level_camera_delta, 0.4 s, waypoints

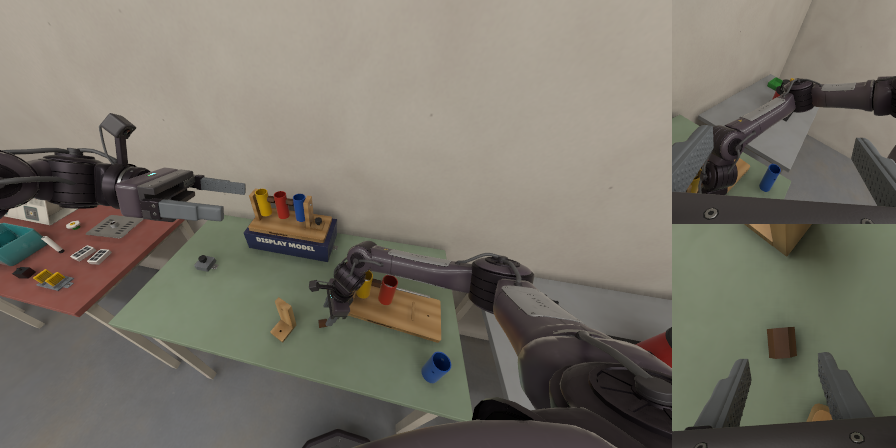R -24 723 351, -31 95 -5, -15 0 99, 53. L -174 218 296, 98 19 5, 10 -30 -95, 110. Base. Camera 797, 0 68 74, 100 0 0

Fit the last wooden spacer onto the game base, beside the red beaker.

R488537496500500500490 L499500500 B500500500
